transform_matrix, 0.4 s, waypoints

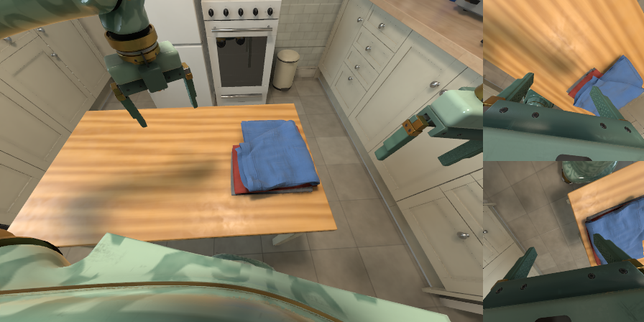R 408 -275 248, 0 1 -100, -10 99 1, 110. L 428 235 251, 1 1 -100, 68 -73 0, 110. Base. Camera 176 14 501, 52 11 -85, 20 -98 0
right matrix: -0.995 -0.105 -0.003 0.408 -0.105 0.994 0.010 -0.275 0.002 0.010 -1.000 0.248; gripper: 0.110
left matrix: 0.729 0.684 0.009 0.428 0.684 -0.729 0.007 0.235 0.011 0.001 -1.000 0.251; gripper: 0.110
base: 0.000 0.000 0.000

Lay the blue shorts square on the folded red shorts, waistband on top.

right matrix: -0.997 -0.083 -0.006 0.407 -0.083 0.997 0.001 -0.292 0.006 0.002 -1.000 0.249
left matrix: 0.705 0.709 0.006 0.407 0.709 -0.705 0.007 0.269 0.009 -0.001 -1.000 0.252
